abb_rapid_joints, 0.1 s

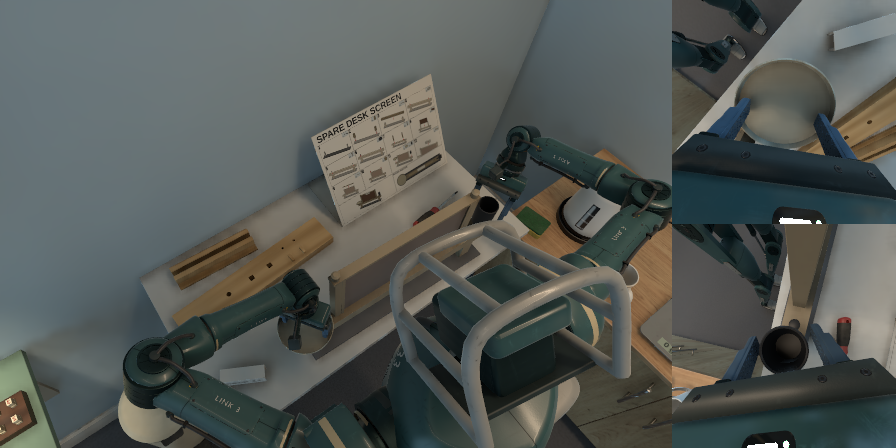R joints 106 87 -120 94 -60 87 67, 333 -426 193, -21 48 -85, 91 41 1, 72. L joints 101 34 -117 122 -93 68 31, 349 112 165, 0 0 -100, 82 57 0, 90. Torso joints 487. Base. Camera 14 256 1220, 42 -29 -86, -56 -83 0
T_ROB_R: MoveAbsJ [106.1,87.2,-119.8,93.6,-60.2,86.9,67.3], vmax, fine, tool0;
T_ROB_R: g_MoveTo 71.6;
T_ROB_L: MoveAbsJ [101.4,34.1,-116.6,122.5,-92.5,68.2,31.2], vmax, fine, tool0;
T_ROB_L: g_MoveTo 89.6;
Set_torso [487.1];
Set_base [0.0,0.0,0.0];

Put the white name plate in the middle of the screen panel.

T_ROB_R: MoveAbsJ [107.0,87.2,-118.5,92.4,-60.0,89.4,67.2], vmax, fine, tool0;
T_ROB_L: MoveAbsJ [102.9,35.0,-115.5,123.1,-90.6,69.4,30.9], vmax, fine, tool0;
Set_base [0.2,0.2,0.0];
